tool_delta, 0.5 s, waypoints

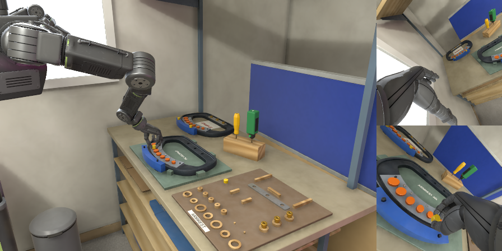R -161 502 1172, 3 100 1, 92 -4 38, 10, tips 13 28 104, 19 51 105, 5 50 105, -8 36 47, -19 35 43. L -597 109 1463, 0 100 0, -74 0 -67, 81, tips 13 10 103, 18 -89 104, 3 -90 105, -11 -90 102, -24 -88 86. Base. Camera 609, -1 33 94, 100 2 0

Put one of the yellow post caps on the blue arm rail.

R612477516482504464490t501508498i499495498m501497499r500500500l500500500 L500500500499500500500 B500500500
